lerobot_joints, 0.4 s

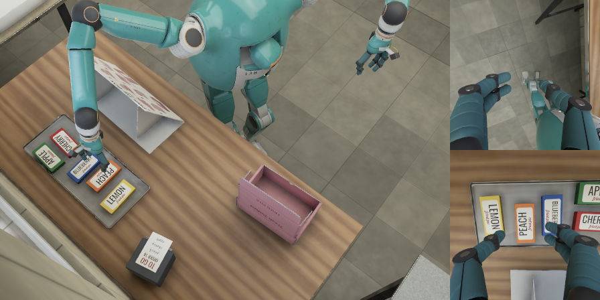R joints 64 137 -97 107 -72 44 -42, 172 -687 138, 7 -20 -98, -93 -37 1, 66, tips 0 -42 146, 12 41 147, -12 41 147. L joints 86 100 -59 124 -68 81 -43, 371 298 248, 7 -17 -98, -1 -99 17, 46, tips 0 32 146, 12 -31 146, -12 -31 146. Torso joints 466. Base. Camera 952 -596 1479, -40 21 -89, 49 87 -1
{"right_j1.pos": 64.0, "right_j2.pos": 137.5, "right_j3.pos": -96.6, "right_j4.pos": 107.1, "right_j5.pos": -72.5, "right_j6.pos": 44.4, "right_j7.pos": -41.5, "right_grip.pos": 52, "right_thumb_x.pos": 0.0, "right_thumb_y.pos": -42.2, "right_thumb_z.pos": 145.8, "right_index_x.pos": 11.5, "right_index_y.pos": 40.8, "right_index_z.pos": 146.6, "right_middle_x.pos": -11.5, "right_middle_y.pos": 40.8, "right_middle_z.pos": 146.7, "left_j1.pos": 85.6, "left_j2.pos": 99.9, "left_j3.pos": -58.8, "left_j4.pos": 124.5, "left_j5.pos": -67.9, "left_j6.pos": 81.3, "left_j7.pos": -43.5, "left_grip.pos": 36, "left_thumb_x.pos": 0.0, "left_thumb_y.pos": 32.2, "left_thumb_z.pos": 145.5, "left_index_x.pos": 11.5, "left_index_y.pos": -31.0, "left_index_z.pos": 146.3, "left_middle_x.pos": -11.5, "left_middle_y.pos": -30.8, "left_middle_z.pos": 146.4, "t1.pos": 466.3, "forward.pos": 0.0, "left.pos": 0.0, "turn_left.pos": 0.0}

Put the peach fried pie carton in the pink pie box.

{"right_j1.pos": 59.7, "right_j2.pos": 128.4, "right_j3.pos": -103.1, "right_j4.pos": 105.6, "right_j5.pos": -77.2, "right_j6.pos": 32.3, "right_j7.pos": -34.3, "right_grip.pos": 52, "right_thumb_x.pos": 0.0, "right_thumb_y.pos": -42.5, "right_thumb_z.pos": 145.8, "right_index_x.pos": 11.5, "right_index_y.pos": 41.4, "right_index_z.pos": 146.6, "right_middle_x.pos": -11.5, "right_middle_y.pos": 41.1, "right_middle_z.pos": 146.7, "left_j1.pos": 85.6, "left_j2.pos": 100.0, "left_j3.pos": -58.8, "left_j4.pos": 124.5, "left_j5.pos": -67.9, "left_j6.pos": 81.2, "left_j7.pos": -43.5, "left_grip.pos": 37, "left_thumb_x.pos": 0.0, "left_thumb_y.pos": 32.5, "left_thumb_z.pos": 145.7, "left_index_x.pos": 11.5, "left_index_y.pos": -31.4, "left_index_z.pos": 146.4, "left_middle_x.pos": -11.5, "left_middle_y.pos": -31.2, "left_middle_z.pos": 146.4, "t1.pos": 466.2, "forward.pos": 0.1, "left.pos": 0.2, "turn_left.pos": 0.0}
